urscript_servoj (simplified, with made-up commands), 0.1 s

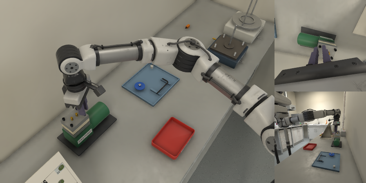R joints 18 98 -85 72 97 -99 -148, 816 190 165, -4 -2 -100, -39 92 0, 15. Torso joints 607. Base. Camera 379 533 866, 36 -55 -75, -82 -57 3
servoj([0.3154, 1.7070, -1.4800, 1.2581, 1.6919, -1.7334, -2.5824])
rq_move(221)
set_torso([0.607])
set_base([0.000, 0.000, 0.0000])

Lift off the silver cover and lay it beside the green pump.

servoj([0.2689, 1.7083, -1.4897, 1.1585, 1.7465, -1.7803, -2.2854])
rq_move(128)
set_base([0.000, 0.000, -0.0002])
